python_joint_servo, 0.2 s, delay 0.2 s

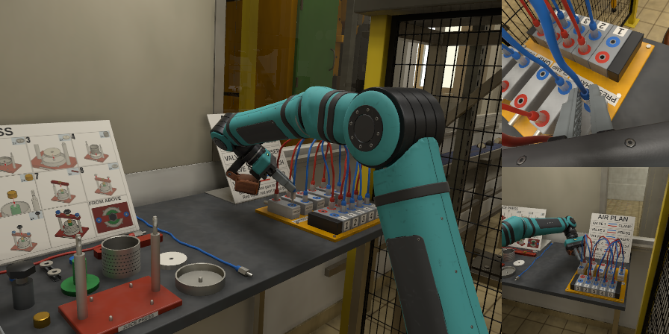R joints 21 20 84 -42 104 -56, 665 -390 101, -61 -47 -64, -58 81 -4, 11. Base. Camera 70 540 402, 60 -76 -22, -78 -63 4
arm.servo_j([0.368, 0.350, 1.458, -0.742, 1.813, -0.971])
arm.gripper.move(0.011)
base.move(0.000, 0.000, 0.000)

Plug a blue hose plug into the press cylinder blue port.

arm.servo_j([0.369, 0.351, 1.476, -0.731, 1.794, -0.958])
arm.gripper.move(0.000)
